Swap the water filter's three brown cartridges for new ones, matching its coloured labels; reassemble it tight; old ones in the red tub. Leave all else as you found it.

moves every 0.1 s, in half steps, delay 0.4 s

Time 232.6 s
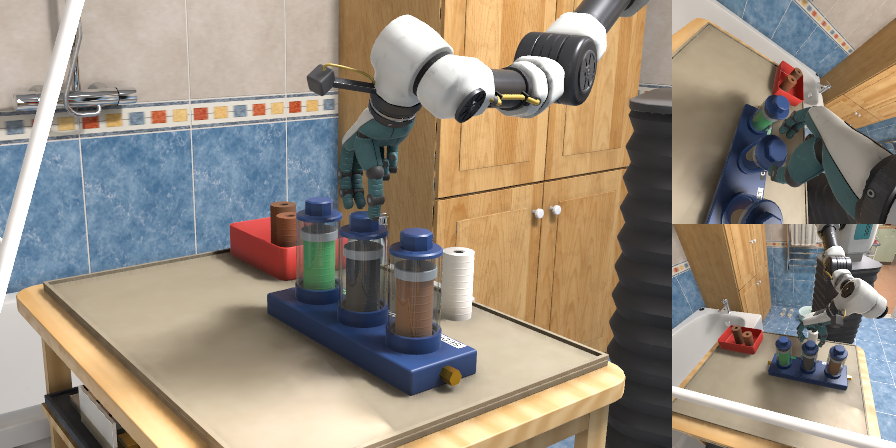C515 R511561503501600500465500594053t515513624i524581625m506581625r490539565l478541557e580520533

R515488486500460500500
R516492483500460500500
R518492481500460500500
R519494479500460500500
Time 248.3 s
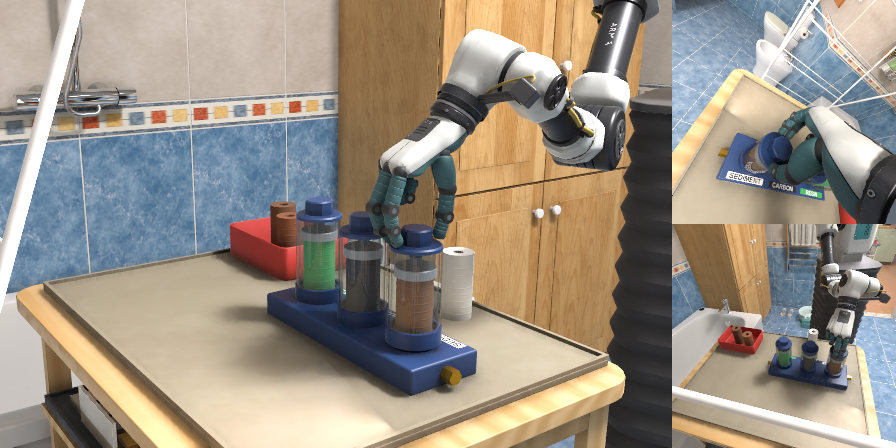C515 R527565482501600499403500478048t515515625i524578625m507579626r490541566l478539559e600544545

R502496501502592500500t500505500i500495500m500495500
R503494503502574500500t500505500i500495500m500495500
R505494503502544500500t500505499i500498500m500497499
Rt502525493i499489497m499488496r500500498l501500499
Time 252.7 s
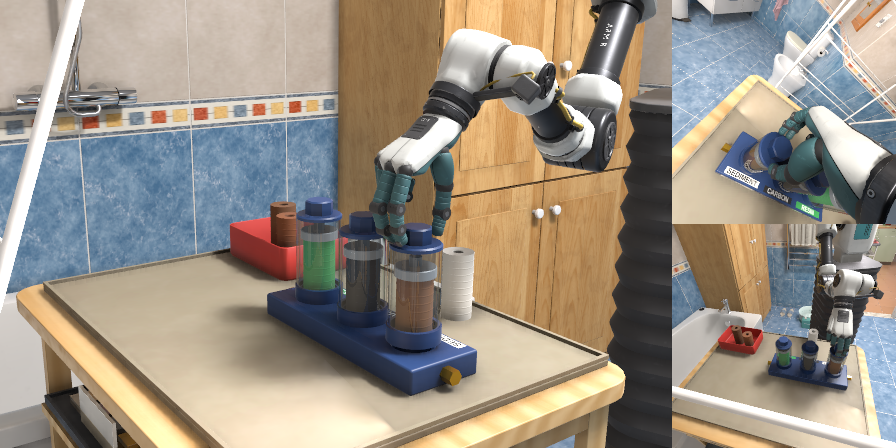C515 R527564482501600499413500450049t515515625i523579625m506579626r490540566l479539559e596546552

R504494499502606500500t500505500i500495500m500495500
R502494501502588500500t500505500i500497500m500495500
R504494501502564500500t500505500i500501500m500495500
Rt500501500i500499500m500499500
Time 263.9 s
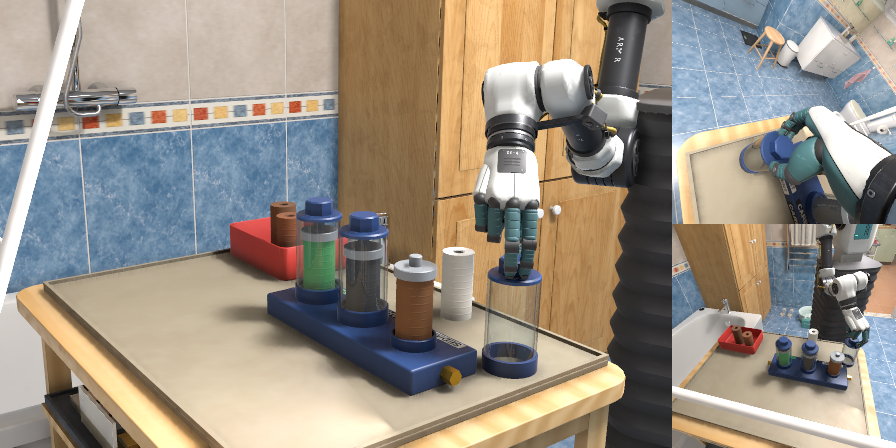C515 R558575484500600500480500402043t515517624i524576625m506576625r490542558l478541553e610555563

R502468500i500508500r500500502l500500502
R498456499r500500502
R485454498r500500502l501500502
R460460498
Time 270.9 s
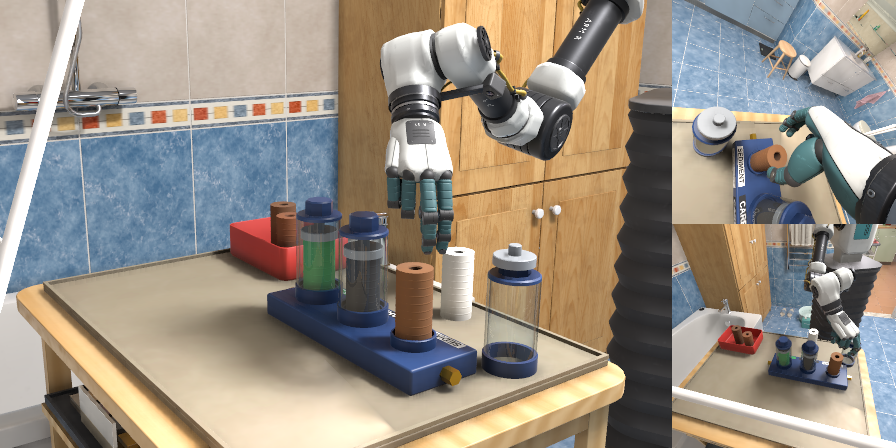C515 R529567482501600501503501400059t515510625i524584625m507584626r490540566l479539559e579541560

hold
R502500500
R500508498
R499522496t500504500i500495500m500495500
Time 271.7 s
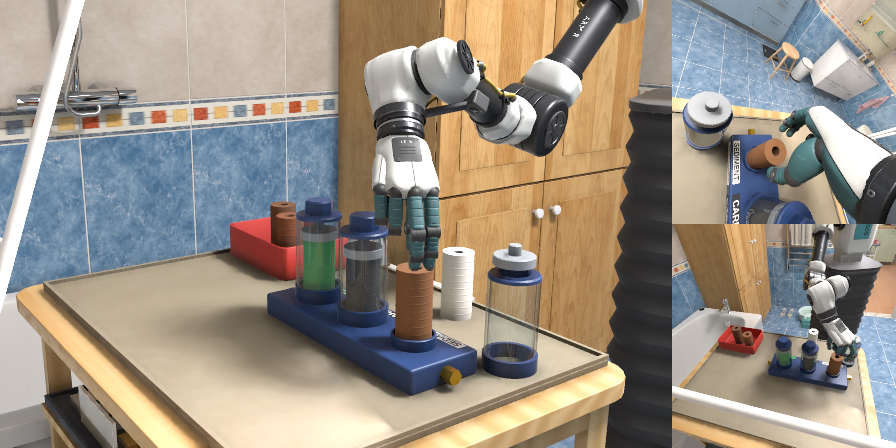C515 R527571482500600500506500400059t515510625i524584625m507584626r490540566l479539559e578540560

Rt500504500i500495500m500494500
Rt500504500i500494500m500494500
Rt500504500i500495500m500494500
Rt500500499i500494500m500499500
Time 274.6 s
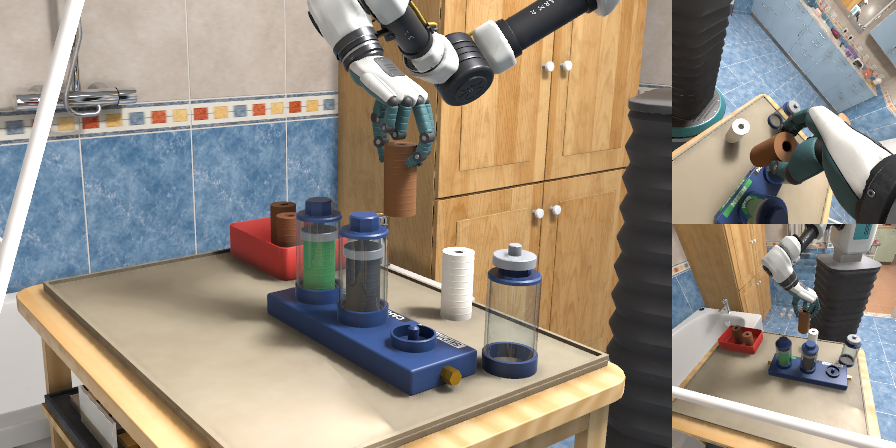C515 R524550528499600500578500437035t515521624i525571625m507571625r490542556l478542551e555523594

R454522603500508500500
R447522600500512502500
R445522599500516502500
R445524599500518500500t506540484i496479493r500501500
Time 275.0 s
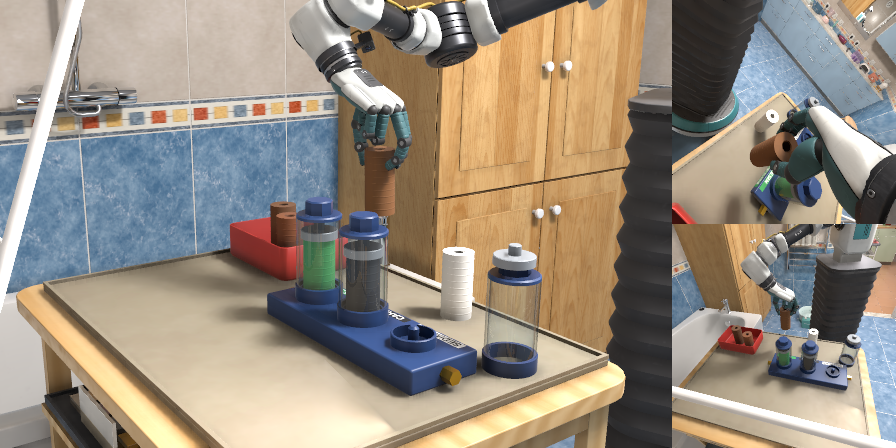C515 R518555550501600500579500439035t515521624i525571625m507571625r490542556l478542551e553510616

R448528594502520500500
R452536587502520500500
R465538567502518501500
R485538537500512500500
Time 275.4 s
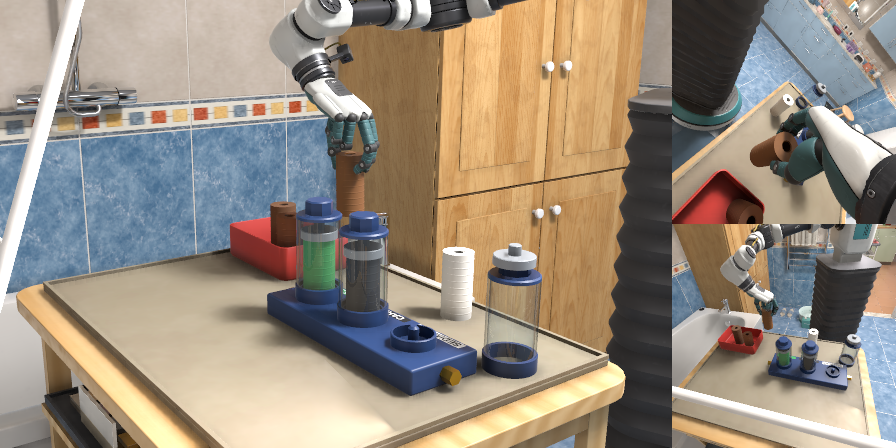C515 R505561573500600499572500431035t515521624i525571625m507571625r490542556l478542551e552494625

R496526516500508500500
R503510503
hold
R506496499502500501500
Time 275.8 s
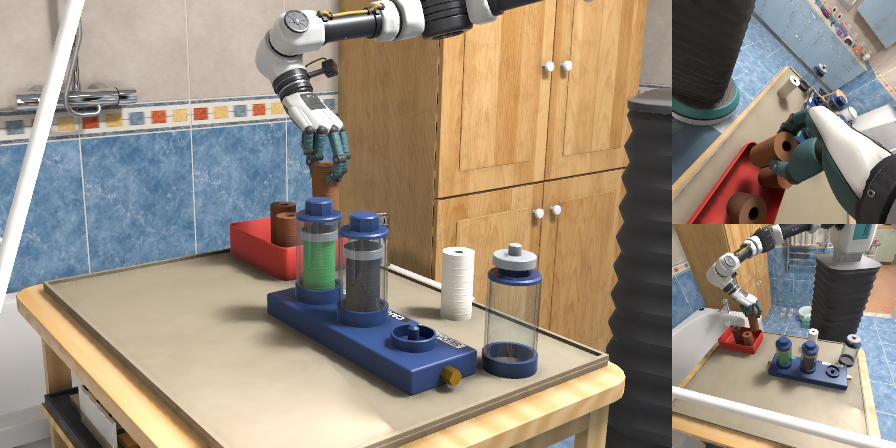C515 R496569587500600500563499423035t516521624i525571625m507571625r490543556l478542551e552500623

hold
hold
hold
hold
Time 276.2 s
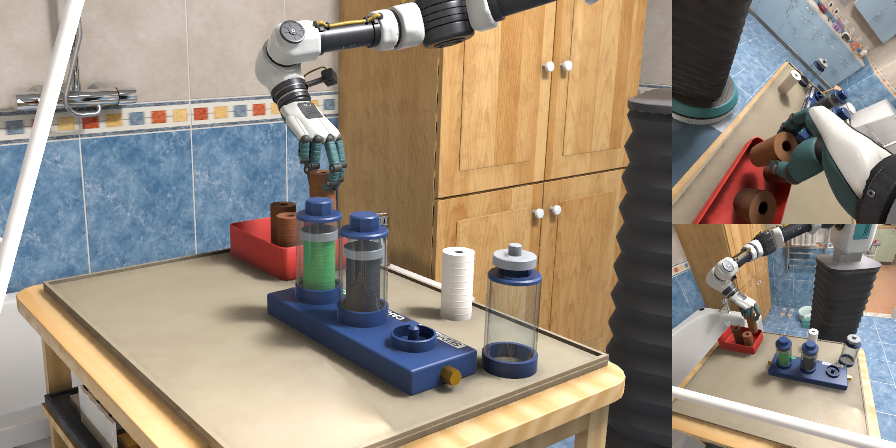C515 R496571588501600500562499422035t516521624i525571625m507571625r490543556l478542551e553502622

R506492499
hold
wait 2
R501506498499500502500
R499520494499500504500
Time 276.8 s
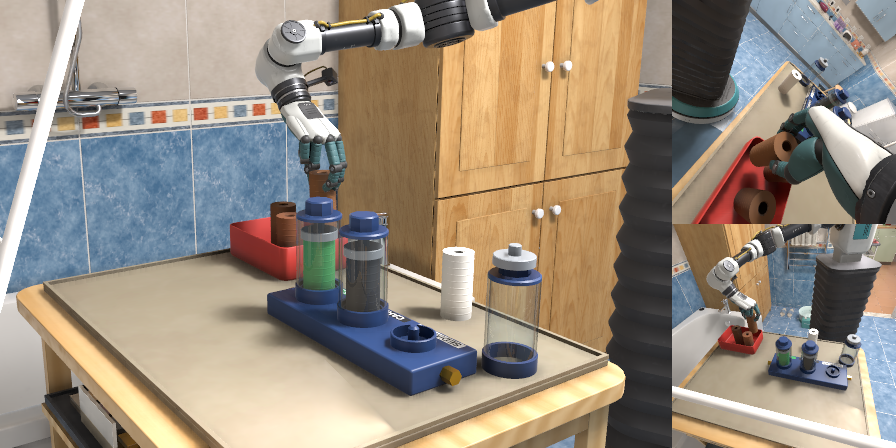C515 R496571587500600500562500422035t516521624i525571625m507571625r490543556l478542551e553502623

R500540494499500504500
R503550497
R504556499
R504552499t503531490i497483495m499485495
R506538499t501511498i499494499m500495499
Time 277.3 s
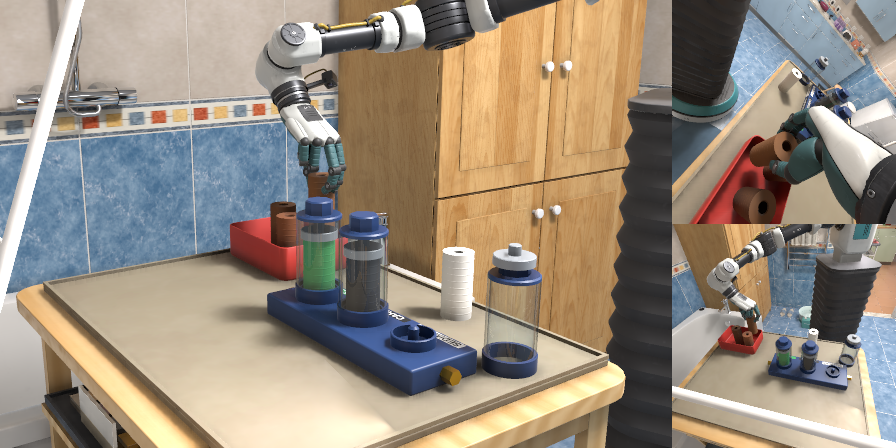C515 R495574587499600500562501422035t516521624i525571625m507571625r490543556l478542551e553506620

R508522498t500499500i500501500m500501500
R506508500t500497500i500503500m500503500
Rt500496500i500505500m500505500
Rt500493500i500509500m500509500r500499502l501498502
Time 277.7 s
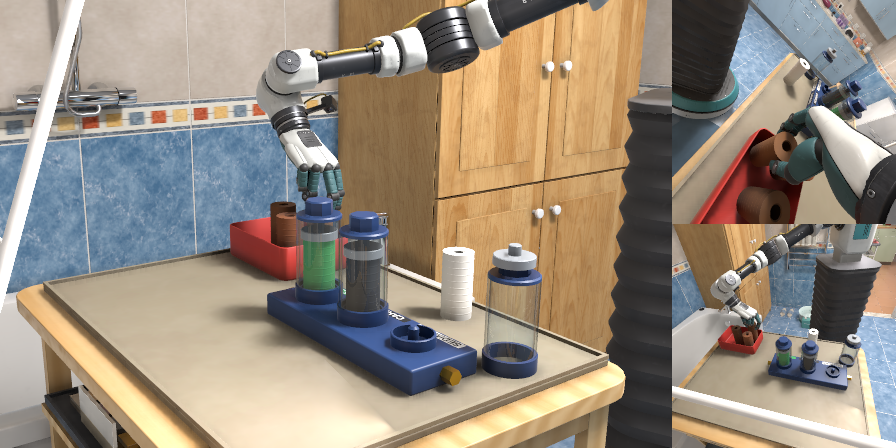C515 R495586587498600499562500422035t516521624i524571625m506571625r490543556l478542551e553514612

Rt499495500i500505500m500507500r500498506l500498505
R506494499t499498500i499502500m500502500r500499504l500499504
Rt499501500r500499503l500499503
Rt500502500r500500502l500500502
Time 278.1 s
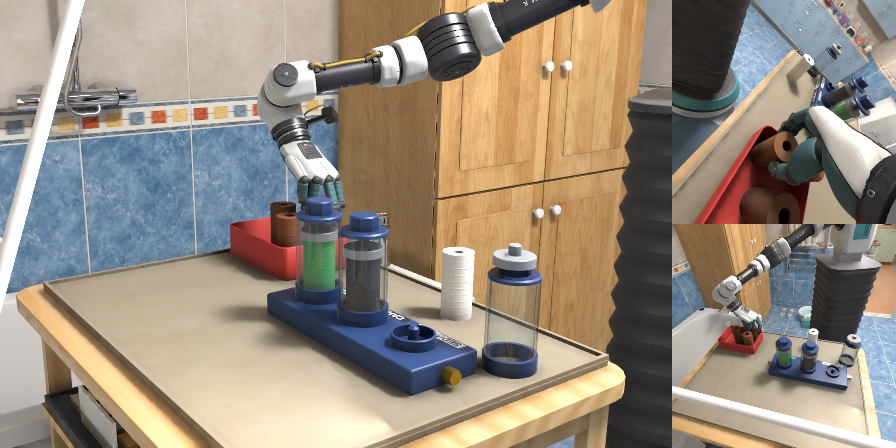C515 R495588587498600500562501422042t516517624i524574625m506574625r490543556l478542551e553515610

R506486500t500497500i500504500m500504500
R506472500t500496500m500505500r500500502l500500502
R506456500i500504500r500500502
R508444498l501500502
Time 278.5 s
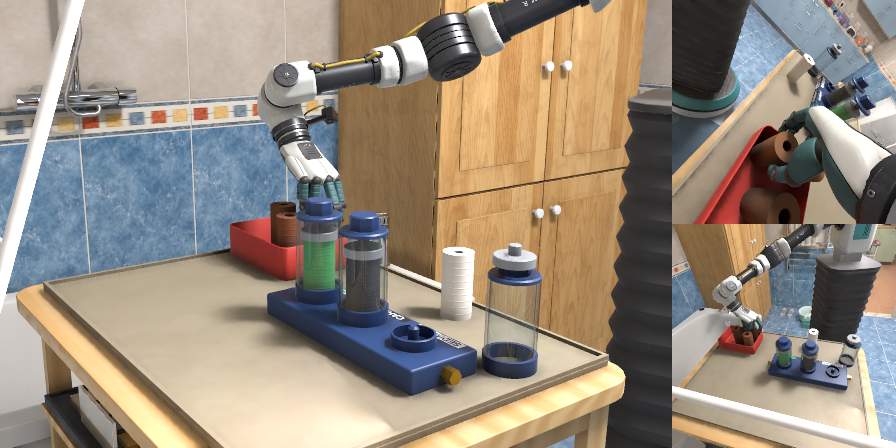C515 R495588587498600500562501422051t515513624i524579625m506579626r490541561l478540556e553515611

R515442488500498500500r500500502
R531450469
R551466448500498500500
R567482429500498500500r500499501
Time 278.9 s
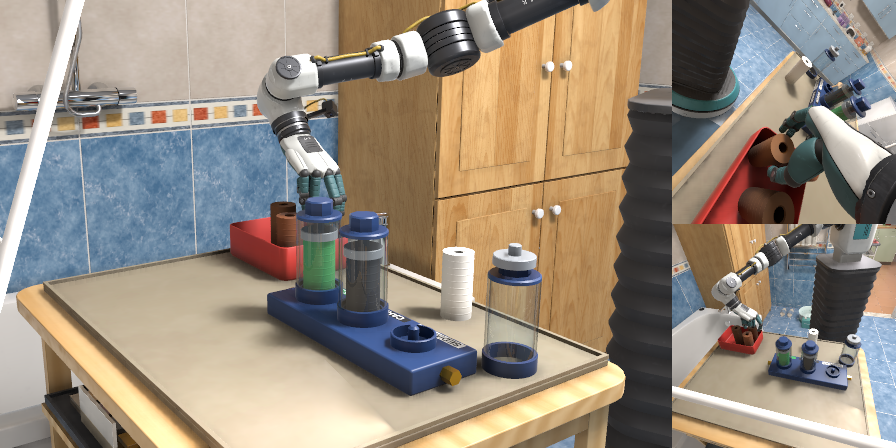C515 R495584587498600500562501422058t515511624i524583625m506583625r490541563l478539558e554512615

R576494419500496498500
R582500415
R579502414498496499500
R578504416
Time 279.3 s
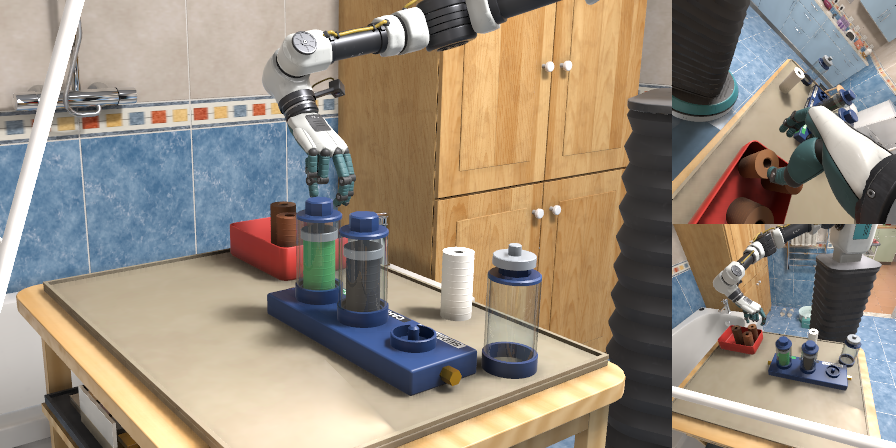C515 R502575580498600500563502423059t515510624i524584625m506584625r490541565l479540559e554499627

R577504414498496499500
R579504414
R578504416500498500500
R576504417500496500500
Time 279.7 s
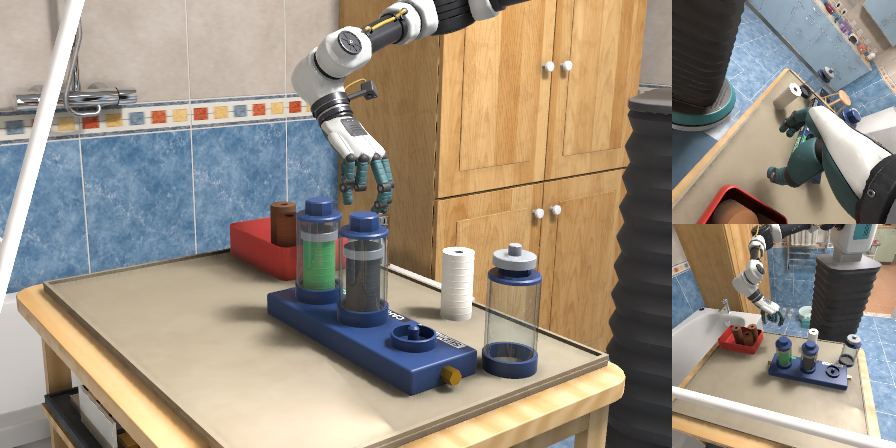C515 R516576565499600500565501424059t515510624i524584625m506584625r490540566l479540559e554497628

R576504417
R571504422500496498500
R558504436
R542502452
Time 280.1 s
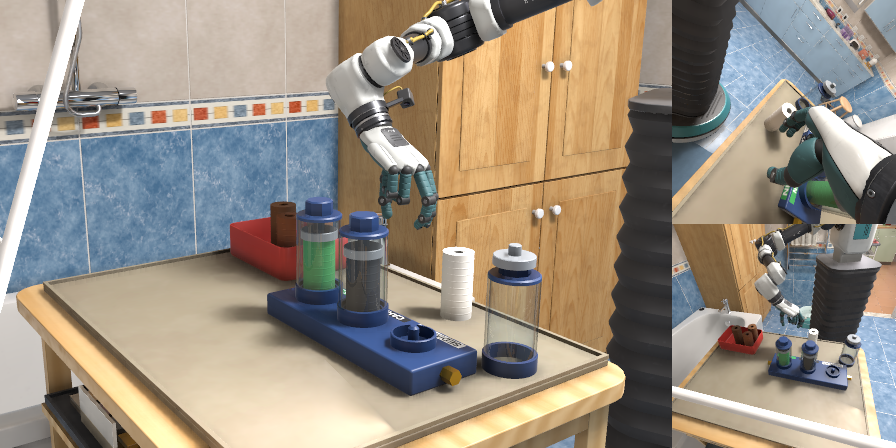C515 R533577546499600500567501426059t515510624i524584625m506584625r490540566l479540559e560516625

R526500471
hold
R503498497
R502498500
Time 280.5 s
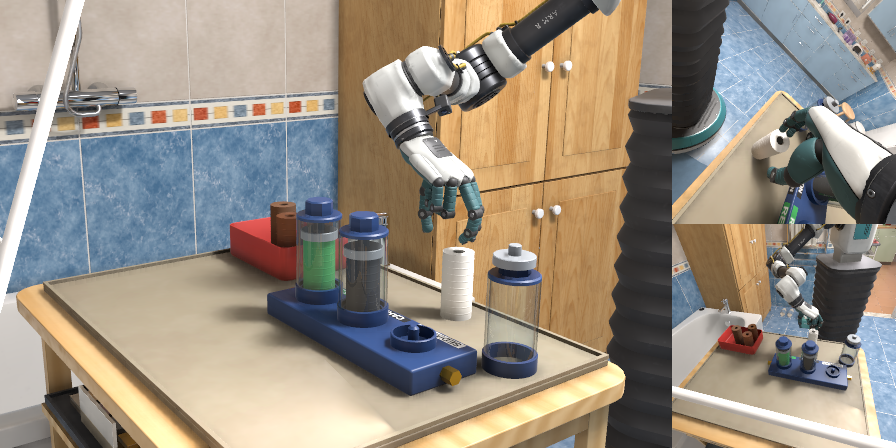C515 R545578533500600500569500427059t515510624i524584625m506584625r490540566l479540559e566530616

hold
hold
hold
R502498500
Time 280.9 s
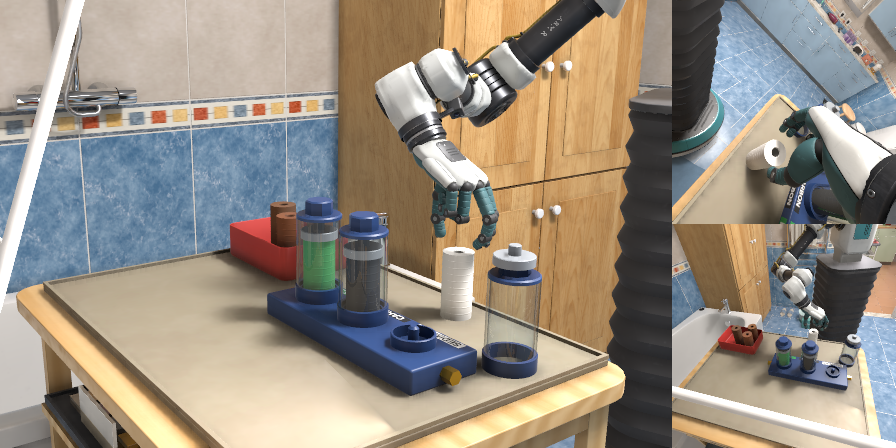C515 R548579529500600500569500427059t515510624i524584625m506584625r490540566l479540559e569535612

R500500500
hold
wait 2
R501510496
R500524492t500505500i500495500m500495500
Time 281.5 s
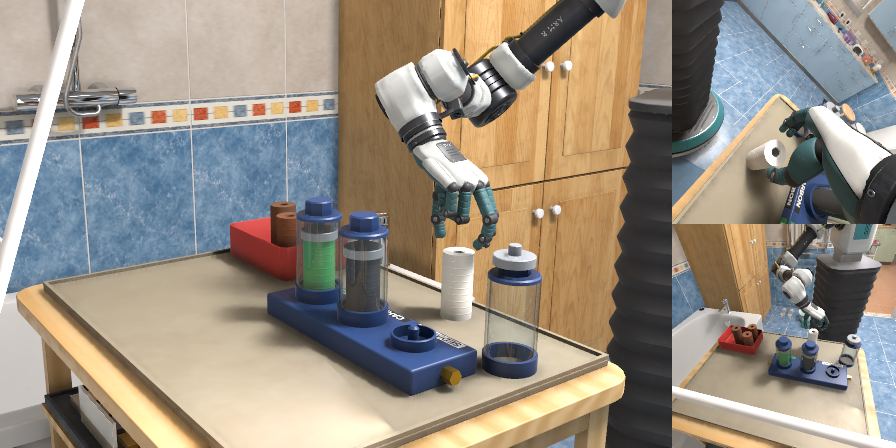C515 R548579529500600500569500427059t515510624i524584625m506584625r490540566l479540559e569535612

R502536493
R501538498t500505500i500495500m500495500
R502532500t500504500i500495500m500495500
R502524500t500504500i500495500m500495500
Rt500504500i500495500m500495500
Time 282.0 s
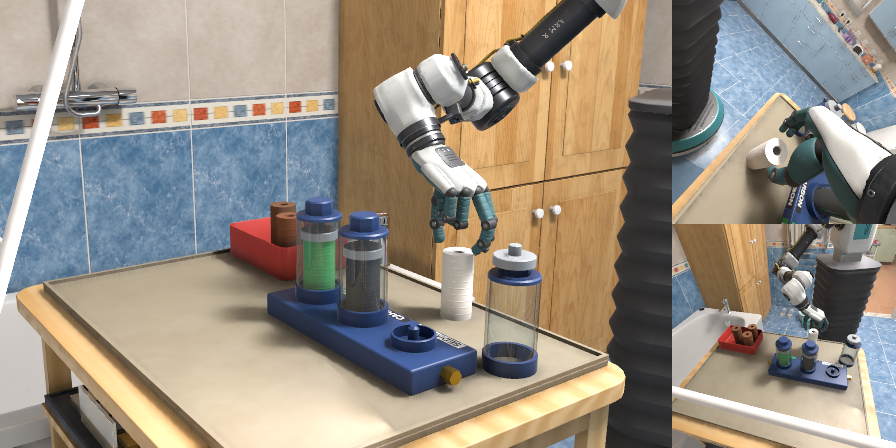C515 R547582528500600500569499427054t515512624i524581626m506582626r490540566l479540559e572539610

R502502500t500504500i500495500m500495500
Rt500504500i500495500m500494500
Rt500499500i500494500m500499500
Rt501515497i499493498m500493497r500500499
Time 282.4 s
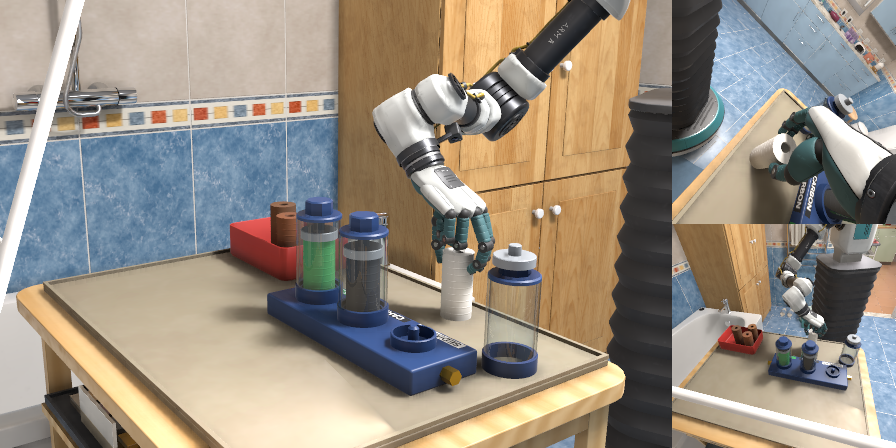C515 R547589528500600500569499427043t515517624i524575626m506575626r490540566l479540559e574541608

R502490500t503532491i498487496m499487495r500500497l500500498
R502478500500504500500t504538487i498484495m499484494
R497462488500510502500t503536488r500500497l501500497
R489452472500520502500t503536488i498481495m500483494r500500497
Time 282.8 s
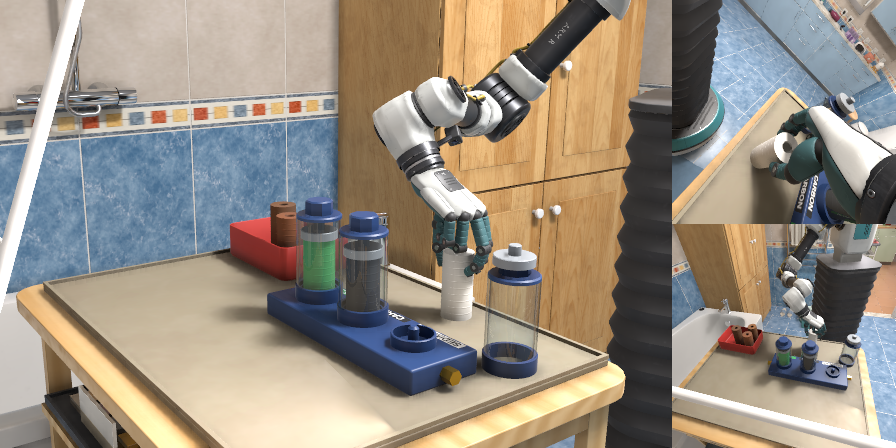C515 R547589528500600500569500427039t515517625i524571626m506572626r490540566l479540559e574541608

R481448451500528500500t503537487i498479494m500482493l501500498
R475452434500532500500t504541484i497477493m500480492r500500497l500500498
R470460423500536500500i497478493l500500498
R467466418500536500500t505541484r500500497l500500498
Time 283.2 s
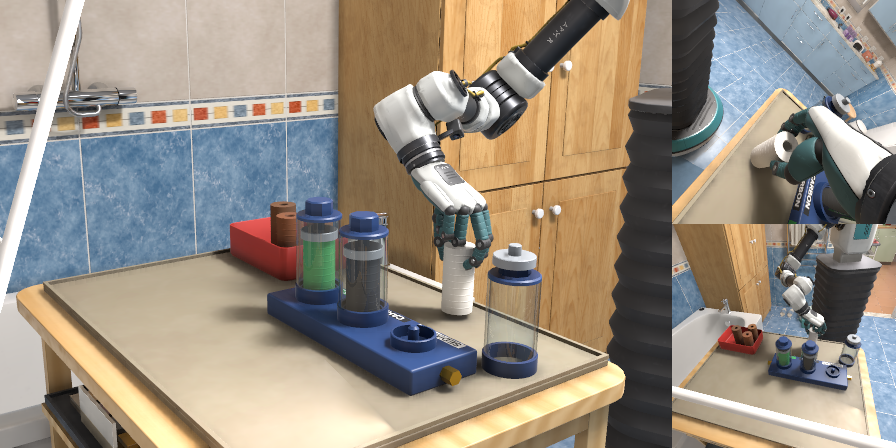C515 R547584527500600500565500424035t515521624i524571625m505571625r491540563l479540556e573540608

R467468418500536500500l500501498
R467470418500536500500
R467472420500536502500r499501499l500501498
R465474418500538502500
